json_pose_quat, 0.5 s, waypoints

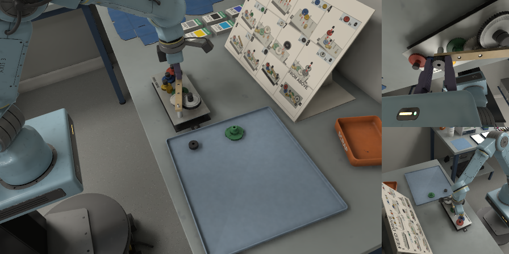R 553 -4 83, 1 1 -100, -25 -97 -1, 24. Base. Camera 396 -674 589, 16 67 -73, 92 -36 -12
{"arm": {"position": [0.553, -0.004, 0.083], "rotation": [0.005, -0.992, 0.125, -0.006], "gripper": 0.024}, "base": [0.000, 0.000, 0.000]}

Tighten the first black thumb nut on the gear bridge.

{"arm": {"position": [0.545, 0.001, 0.083], "rotation": [0.006, -0.840, 0.543, -0.004], "gripper": 0.016}}
